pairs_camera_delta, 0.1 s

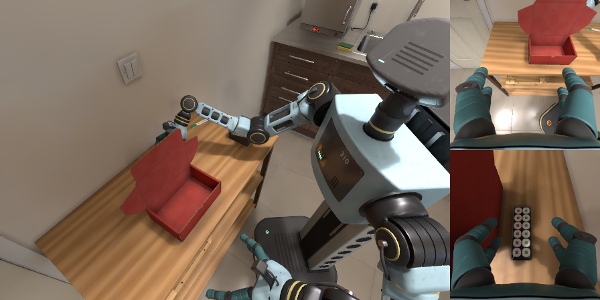R -232 17 870, -41 90 13, -83 -43 36, 84, tips 19 -50 131, 19 49 131, -19 49 131, -19 -49 131. L 20 260 467, -68 5 73, 55 -63 55, 112, tips 19 66 131, 19 -66 131, -19 -66 131, -19 66 131. Base. Camera 789, 2 -66 -75

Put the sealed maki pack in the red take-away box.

R: position x=+1 y=+30 z=+10 grip=-12 thumb thumb_x=+0 thumb_y=+7 thumb_z=+0 index index_x=+0 index_y=-10 index_z=+0 middle middle_x=+0 middle_y=-10 middle_z=+0 ring ring_x=+0 ring_y=+10 ring_z=+0 | L: position x=+0 y=+0 z=+0 rotation rx=+0.0 ry=-0.1 rz=+0.1 | base forward=+0 left=+0 turn_left=+0.0
